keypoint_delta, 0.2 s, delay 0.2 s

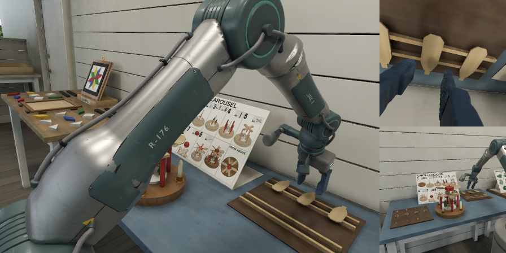R 396 369 654, 22 91 36, -65 -13 75, 45. Base. Camera 442, 2 31 95, 100 -7 0

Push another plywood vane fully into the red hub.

R501530498501499499502499499 B500500500
